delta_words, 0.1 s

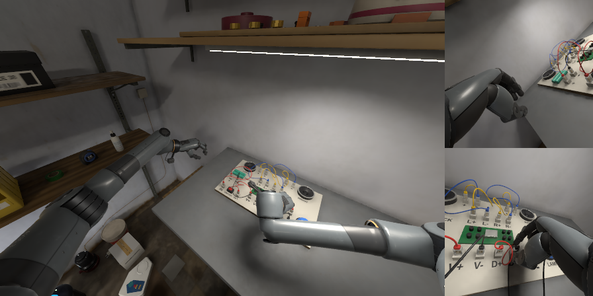R 219 565 359, -3 97 23, 91 -7 41, 7, tips 17 30 124, 25 63 125, 6 43 73, -13 40 64. L -110 492 615, 43 87 25, -76 49 -42, 22, tips 17 -28 123, 25 -66 125, 6 -66 124, -13 -40 66. Base. Head 0 36. Camera 1473, 0 59 81, 100 0 0

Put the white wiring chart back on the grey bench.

R right 0 tipaway 0 open 2t500499500i500500500m500501501r500500503 L right 0 close 1t500499499i500499500m500500500r500500500 B500500500
